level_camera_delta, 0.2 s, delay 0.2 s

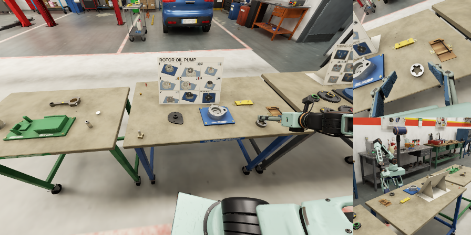R 501 501 450, -1 70 71, 100 1 1, 99. Base. Head 12 48. Camera 600, 0 74 67, 100 0 0

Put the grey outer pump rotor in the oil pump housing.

R505522513500501499477 E499500
